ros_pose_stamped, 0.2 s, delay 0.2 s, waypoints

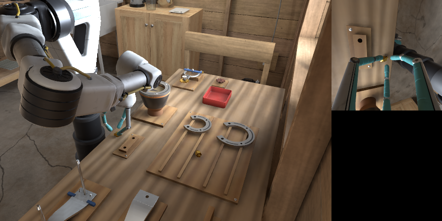R 214 -61 26, -31 -1 -95, -87 40 28, 27, tips 0 -20 200, 17 10 199, -17 10 200. Camera 754 -690 630, -39 75 -54, 89 46 1
pose: {position: {x: 0.2142, y: -0.0609, z: 0.0257}, orientation: {x: 0.541, y: -0.827, z: -0.082, w: 0.133}}
gripper: {position: 0.0269}
thumb: {thumb_x: 0.0000, thumb_y: -0.0195, thumb_z: 0.1996}
index: {index_x: 0.0168, index_y: 0.0103, index_z: 0.1991}
middle: {middle_x: -0.0174, middle_y: 0.0105, middle_z: 0.1996}

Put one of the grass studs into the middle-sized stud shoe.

pose: {position: {x: 0.2097, y: -0.0639, z: 0.0119}, orientation: {x: 0.541, y: -0.827, z: -0.082, w: 0.132}}
gripper: {position: 0.0274}
thumb: {thumb_x: 0.0000, thumb_y: -0.0195, thumb_z: 0.1997}
index: {index_x: 0.0166, index_y: 0.0103, index_z: 0.1992}
middle: {middle_x: -0.0173, middle_y: 0.0105, middle_z: 0.1996}
